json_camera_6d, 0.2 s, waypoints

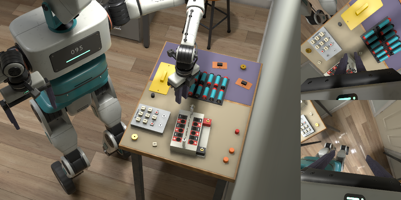R -390 50 1334, 2 60 80, -80 48 -34, 128. L 128 -9 1618, 1 60 80, 73 -55 40, 27. Base. Camera 1384, -2 -60 -80
{"right": {"position": [-0.390, 0.050, 1.334], "rotation": [0.594, 0.637, -0.491, -0.804, 0.484, -0.345], "gripper": 0.128}, "left": {"position": [0.128, -0.009, 1.618], "rotation": [-0.680, -0.583, 0.445, 0.733, -0.548, 0.404], "gripper": 0.027}, "base": [0.000, 0.000, 0.000]}

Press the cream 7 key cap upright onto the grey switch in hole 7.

{"right": {"position": [-0.390, 0.051, 1.334], "rotation": [0.594, 0.637, -0.491, -0.804, 0.483, -0.345], "gripper": 0.128}, "left": {"position": [0.166, -0.010, 1.640], "rotation": [-0.586, -0.641, 0.496, 0.810, -0.475, 0.344], "gripper": 0.027}, "base": [0.000, 0.000, 0.000]}
